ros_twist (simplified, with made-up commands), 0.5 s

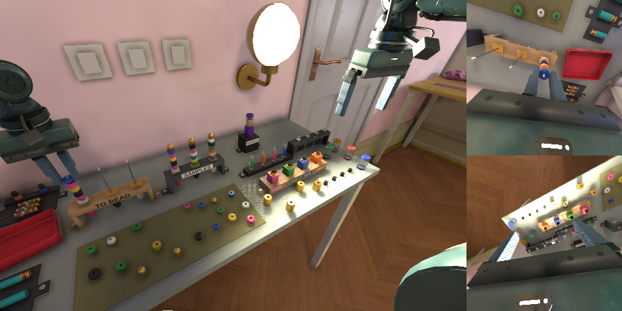R 439 -444 1032, 0 0 -100, 0 100 0, 110. L 534 237 915, 1 0 -100, -26 97 -1, 21. Base. Camera 113 -26 1209, 77 -24 -59, -30 -96 0

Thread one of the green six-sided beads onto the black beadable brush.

right_twist: {linear: {x: 0.000, y: 0.000, z: 0.000}, angular: {x: 0.00, y: 0.00, z: 0.00}}
right_gripper: {position: 0.110}
left_twist: {linear: {x: -0.020, y: -0.006, z: -0.005}, angular: {x: 0.00, y: 0.00, z: 0.00}}
left_gripper: {position: 0.031}
cmd_vel: {linear: {x: 0.000, y: 0.000}, angular: {z: 0.000}}
